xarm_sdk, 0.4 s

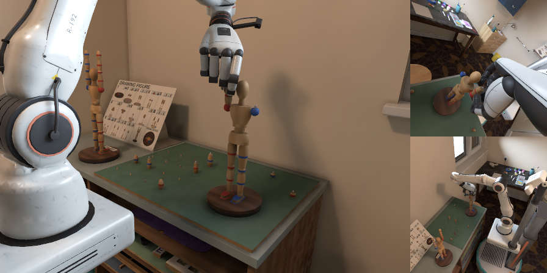R 508 -111 318, -3 -2 -100, -79 -61 4, 14, tips 24 41 155, 25 91 157, 9 62 96, -14 60 85, -32 59 76. Base. Camera -158 -517 435, 78 56 -29, 59 -81 4
arm.set_servo_cartesian([507.8, -110.8, 317.6, 178.0, 0.3, -52.2])
arm.set_gripper_position(86)
arm.move_thumb(23.9, 41.4, 154.7)
arm.move_index(25.2, 90.8, 156.6)
arm.move_middle(9.4, 62.3, 96.2)
arm.move_ring(-14.2, 59.9, 85.0)
arm.move_little(-31.7, 58.7, 76.4)
base.move(0.0, 0.0, 0.0)

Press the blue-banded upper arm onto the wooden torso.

arm.set_servo_cartesian([513.6, -105.6, 357.2, 178.4, 0.4, -50.8])
arm.set_gripper_position(87)
arm.move_thumb(24.7, 41.9, 154.9)
arm.move_index(25.2, 91.1, 156.6)
arm.move_middle(8.4, 62.2, 105.3)
arm.move_ring(-14.2, 56.7, 92.0)
arm.move_little(-30.1, 56.0, 83.4)
base.move(-0.2, 0.1, 0.0)
